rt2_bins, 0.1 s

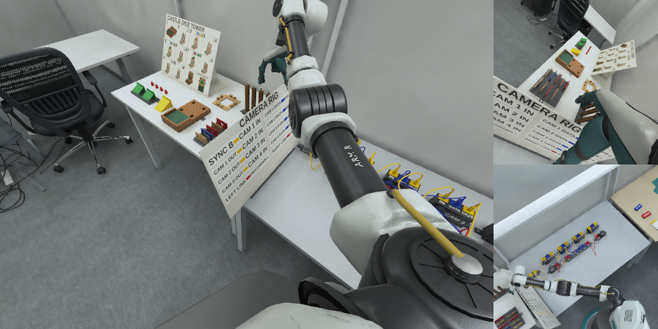R 629 -457 1150, -14 -5 -99, 93 34 -15, 96, tips 15 -12 123, 24 106 124, 6 106 126, -10 40 66, -22 39 60. Base. Head -29 50. Camera 66 -38 1542, 56 -31 -77, -48 -88 0

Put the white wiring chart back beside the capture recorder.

0 128 128 128 128 128 128 0 128 128 128 128 128 128 128 128 128 128 128 128 128 128 128 131 135 133 128 128
